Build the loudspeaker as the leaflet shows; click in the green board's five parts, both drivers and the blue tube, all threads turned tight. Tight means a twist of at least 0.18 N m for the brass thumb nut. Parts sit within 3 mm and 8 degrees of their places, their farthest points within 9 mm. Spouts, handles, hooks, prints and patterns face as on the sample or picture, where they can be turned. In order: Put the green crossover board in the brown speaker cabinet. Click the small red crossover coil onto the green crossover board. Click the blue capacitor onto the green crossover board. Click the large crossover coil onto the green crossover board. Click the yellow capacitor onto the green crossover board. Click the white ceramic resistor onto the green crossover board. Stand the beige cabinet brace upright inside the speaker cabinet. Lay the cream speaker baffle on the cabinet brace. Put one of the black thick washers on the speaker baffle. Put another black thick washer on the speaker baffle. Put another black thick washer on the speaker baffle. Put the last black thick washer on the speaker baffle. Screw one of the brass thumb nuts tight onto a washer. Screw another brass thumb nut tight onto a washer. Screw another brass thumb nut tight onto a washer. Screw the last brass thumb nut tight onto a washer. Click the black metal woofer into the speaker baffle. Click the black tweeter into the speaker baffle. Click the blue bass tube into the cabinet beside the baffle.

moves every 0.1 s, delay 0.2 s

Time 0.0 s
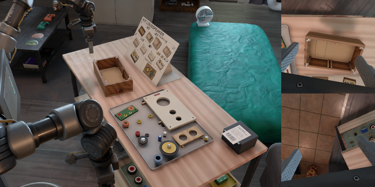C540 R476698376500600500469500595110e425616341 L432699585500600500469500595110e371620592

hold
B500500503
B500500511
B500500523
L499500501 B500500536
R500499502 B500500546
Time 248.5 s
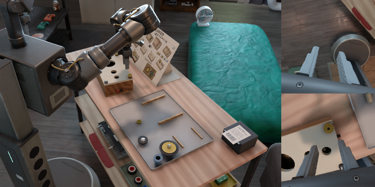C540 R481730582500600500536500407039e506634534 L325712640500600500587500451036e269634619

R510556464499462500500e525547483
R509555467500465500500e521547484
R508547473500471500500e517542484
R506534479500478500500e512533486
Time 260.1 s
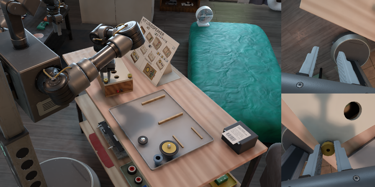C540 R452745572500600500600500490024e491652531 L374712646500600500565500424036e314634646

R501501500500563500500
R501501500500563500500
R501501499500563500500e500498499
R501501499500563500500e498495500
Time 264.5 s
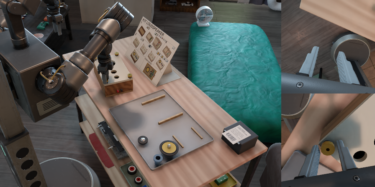C540 R453745572500600500516500599034e478632533 L374712646500600500565500424036e314633646

R500500500500461500492
R500500500500478500500
hold
R500500500500498500492
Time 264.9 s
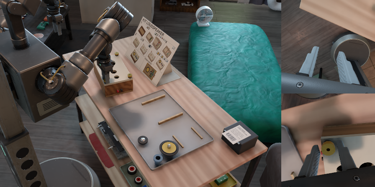C540 R453745571500600500446500584033e477632533 L374712646500600500565500424036e314634646

hold
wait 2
R500500500500501500492
hold
hold
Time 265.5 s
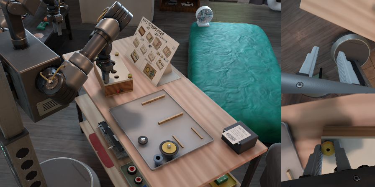C540 R453745572500600500443500582023e477631533 L374712646500600500565500424036e314634646

R500500500500523500500
R500500500500546500500e506505499
R500500500500560500500
R500500500500562500500
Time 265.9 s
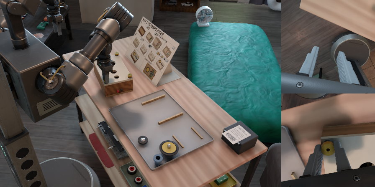C540 R453745572500600500459500591023e477632533 L374712646500600500565500424036e314634646

R500500500500562500500e508508498
R500500500500562500500
R500500500500562500500
R500500500500562500500
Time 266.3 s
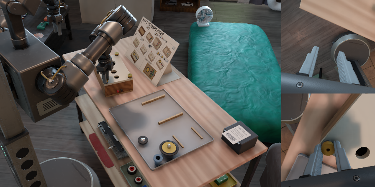C540 R453745571500600500539500592023e480635532 L374712646500600500565500424036e314633646

R500500500500562500500e508508498
R500500500500562500500
R500500500500562500500
R500500500500562500500e507508498
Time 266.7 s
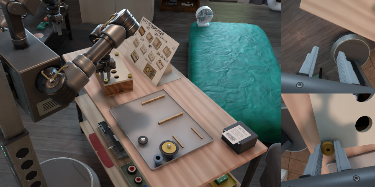C540 R452745571500600500594500533023e484639532 L374712646500600500565500424036e314633646

R500500500500562500500
R500500500500562500500
R501500500500563500500e506508498
R501500500500562500500
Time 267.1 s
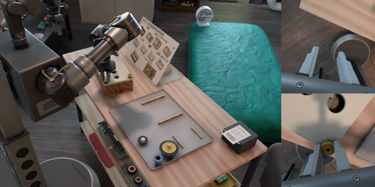C540 R452745571500600500588500452023e486642532 L374712646500600500565500424036e314633646

R501500500500562500500
R500500500500563500500
R500500500500562500500e504508500
R500500500500562500500
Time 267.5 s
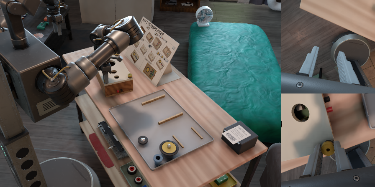C540 R452745571500600500524500403023e488646531 L374712646500600500565500424036e314634646

R500500500500562500500
R500500500500562500500e504508499
R500500500500562500500
R500500500500562500500
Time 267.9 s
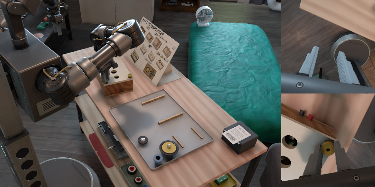C540 R452745572500600500444500417023e490650531 L374712646500600500565500424036e314633646

R500500500500562500500
R500500500500560500500e500500500
R500500500500551500500e498493500
R500500500500540500510
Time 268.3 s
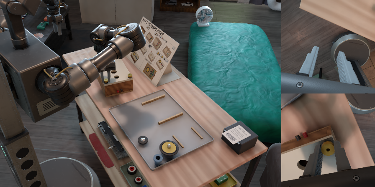C540 R453745572500600500401500486023e492654531 L374712646500600500565500424036e314633646

R500500500500523500500
hold
hold
R500500499500496500500
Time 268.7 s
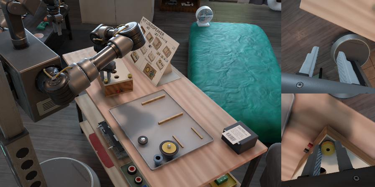C540 R453745572500600500405500532033e492652531 L374712646500600500565500424036e314633646

R500500499500477500500e498494500
R500500499500455500500
R500499500500442500500
R500500500500439500500e495490501
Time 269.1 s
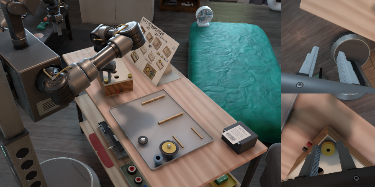C540 R453745571500600500403500522033e491652531 L374712646500600500565500424036e314633646

R500499500500438500500
R500500499500438500500
R500499500500438500500
R500500500500439500500e494490501
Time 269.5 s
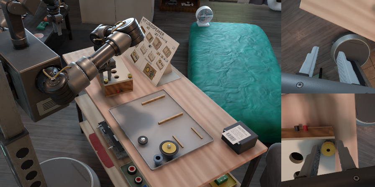C540 R453745571500600500422500437033e490648531 L374712646500600500565500424036e314633646

R500500500501438500500
R500500500501438500500
R500500500500438500500e494489501
R500500500500438499500
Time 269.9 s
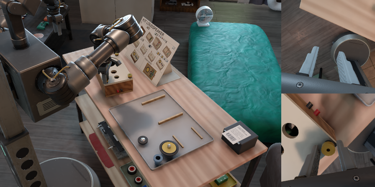C540 R453745571500600500493500400033e488645531 L374712646500600500565500424036e314634646

R500499500500439499500
R500500499500438500500
R500500500500438500500e493490501
R501500499500439500500
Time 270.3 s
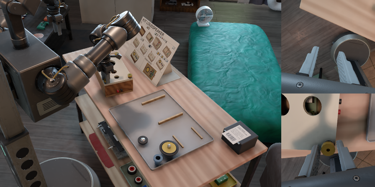C540 R452745572500600500569500428033e485641532 L374712646500600500565500424036e314633646

R500499500500439500500
R500499500500439500500e492490501
R500500500500438500500
R500500499500438500500
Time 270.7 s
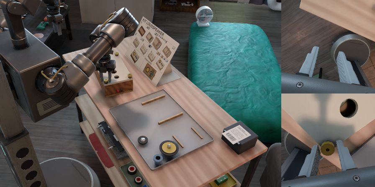C540 R453745571500600500600500502033e483638532 L374712646500600500565500424036e314633646

R500500500500439500500e492491502
R500500500500439500500
R500500500500439500500
R500500500500438500500e500500499
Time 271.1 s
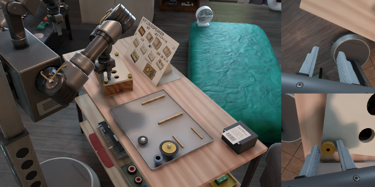C540 R453745571500600500566500575033e479634533 L374712646500600500565500424036e314633646

R500500500500438500500
R500500500500441500500
R500499499500453500500
R500500499500468500500
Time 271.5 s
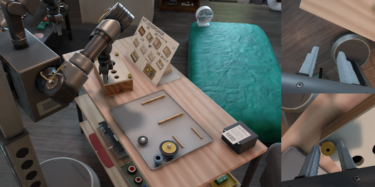C540 R453745572500600500500500600033e478633533 L374712646500600500565500424036e314634646

R500500500500484500500
R500500500
hold
R500500500500500500492
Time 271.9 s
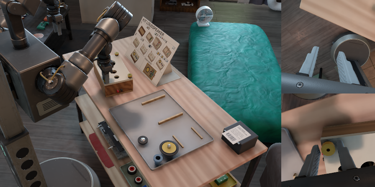C540 R453745571500600500453500588033e477631533 L374712646500600500565500424036e314633646

hold
hold
R500500500500500500492
hold
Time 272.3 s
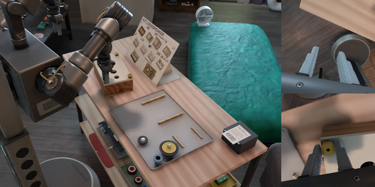C540 R453745572500600500453500588025e476631533 L374712646500600500565500424036e314634646

R500500500500500500492
hold
R500500500500501500492
hold
R500500500500500500500
hold
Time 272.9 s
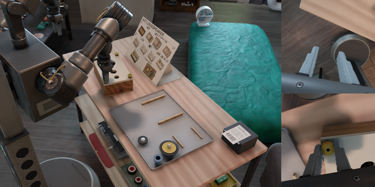C540 R453745571500600500454500589023e476631533 L374712646500600500565500424036e314634646

hold
R500500500500523500500
R500500500500546500500e506505499
R500500500500560500500
R500500500500561500500
R500500500500562500500
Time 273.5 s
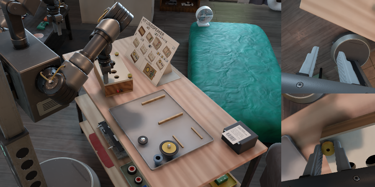C540 R453745571500600500480500598023e478632533 L374712646500600500565500424036e314633646

R500500500500562500500e508508498
R500500500500562500500
R500500500500562500500
R500500500500562500500e508508498
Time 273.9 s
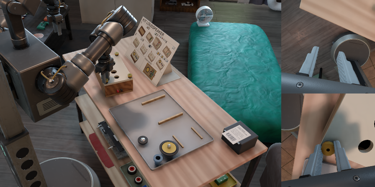C540 R453745571500600500549500587023e481636532 L374712646500600500565500424036e314633646

R500500500500562500500
R500500500500562500500
R500500500500561500500e507508498
R500500500500561500500
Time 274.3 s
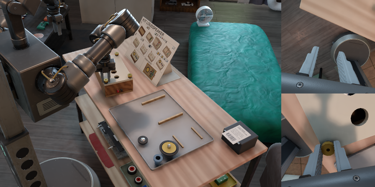C540 R453745571500600500598500522023e484639532 L374712646500600500565500424036e314633646

R500500500500562500500
R500500500500562500500e507509498
R500500500500562500500
R500500500500561500500
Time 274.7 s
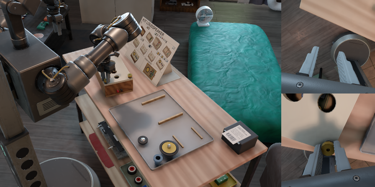C540 R453746571500600500576500436023e487643532 L374712646500600500565500424036e314633646

R500500500500562500500e506508498
R500500500500562500500
R500500500500562500500
R500500500500562500500e504507499
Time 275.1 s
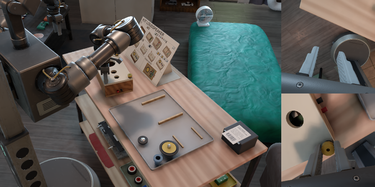C540 R453746571500600500504500400023e489647531 L374712646500600500565500424036e314633646

R500500500500562500500
R500500500500562500500
R500500500500561500500
R500500500500561500500e503508500
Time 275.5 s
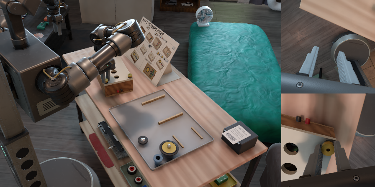C540 R453746572500600500436500423023e490650531 L374712646500600500565500424036e314633646

R500500500500559500500
R500500500500546500500
R500500500500531500510
R500500500500516500500
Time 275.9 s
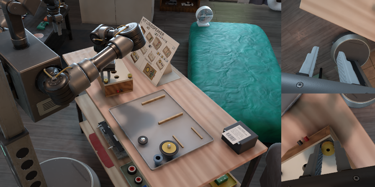C540 R453746572500600500400500494023e492654531 L374712646500600500565500424036e314633646

hold
hold
R500500499500496500500
R500500499500477500500
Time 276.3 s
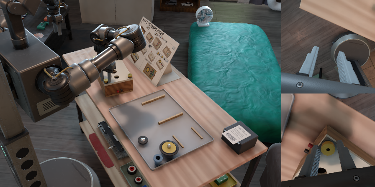C540 R453746572500600500405500532033e492655531 L374712646500600500565500424036e314633646

R500499499500455500500e497491500
R500499500500441500500
R500499500500438500500
R500500500500439500500e496491501
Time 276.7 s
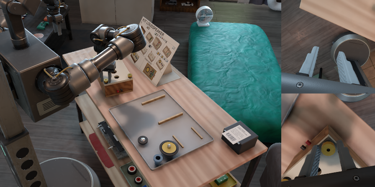C540 R453746571500600500400500505033e492654531 L374712646500600500565500424036e314633646

R500500500500439500500
R500500500500439500500
R500500500500438500500e496490500
R500500500500438500500
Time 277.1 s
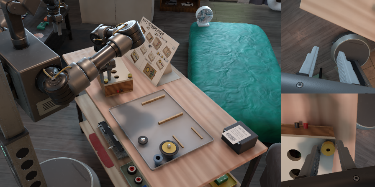C540 R453746571500600500422500438033e491650531 L374712646500600500565500424036e314633646

R500500500501438500500
R500500500501438500500e495489500
R500500499500439500500
R500499499500439499500
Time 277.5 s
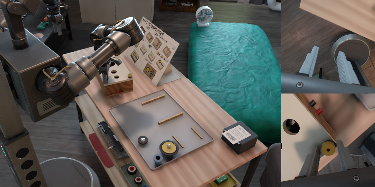C540 R453746572500600500493500400033e489647531 L374712646500600500565500424036e314633646

R500499500500439500500
R500500500500438500500e494490501
R500500500500438500500
R500500499500439500500
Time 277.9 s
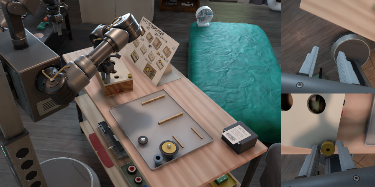C540 R453746571500600500575500434033e487643531 L374712646500600500565500424036e314633646

R500500500500439500500
R500500500500439500500e492489501
R500500500500438500500
R500499500500438500500
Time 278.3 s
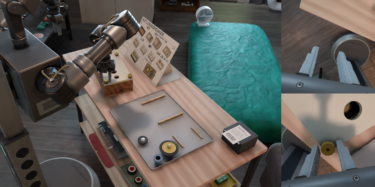C540 R453746571500600500600500501033e484640532 L374712646500600500565500424036e314633646

R500499500500438500500
R500500500500439500500e492490501
R500500500500439500500
R500500499500439500500
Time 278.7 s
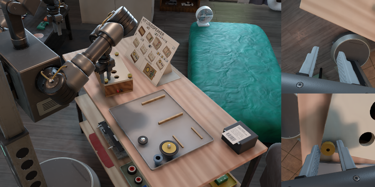C540 R453746572500600500559500581033e481636532 L374712646500600500565500424036e314633646

R500500499500442500500
R500500500500454500500e493492501
R500500500500469500500
R500499500500484500500
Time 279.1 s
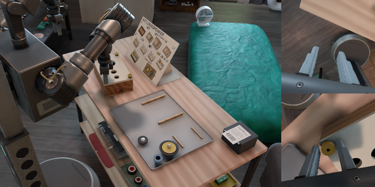C540 R453746571500600500482500598033e478633533 L374712646500600500565500424036e314633646

R500499500
hold
R501500500500501500492
hold
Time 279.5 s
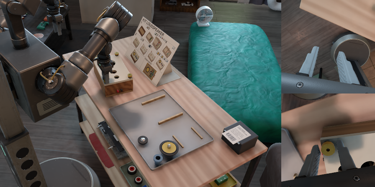C540 R452745572500600500454500589033e476631533 L374712646500600500565500424036e314633646

R500500500500500500500
R500500500500500500492
hold
hold
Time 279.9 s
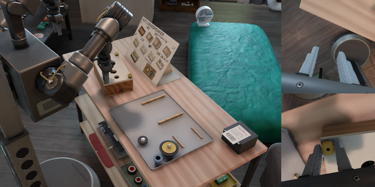C540 R453745572500600500455500589025e476631533 L374712646500600500565500424036e314633646

hold
R500500499500500500492
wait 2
R500500499500523500500
R500500499500546500500
R500500500500560500500e508508499
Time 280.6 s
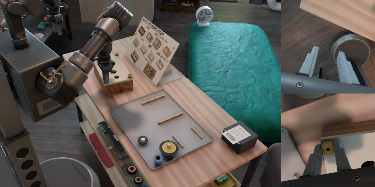C540 R453745572500600500456500590023e477631533 L374712646500600500565500424036e314633646

R500500500500561500500
R500500500500562500500
R500500500500562500500e508509498
R500500500500561500500
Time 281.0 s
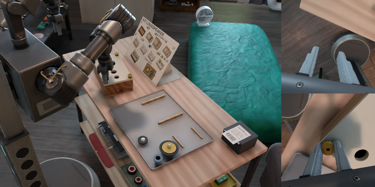C540 R453745571500600500532500595023e479634533 L374712646500600500565500424036e314633646

R500500500500562500500
R500500500500562500500e507508499
R500500500500562500500
R500500500500561500500
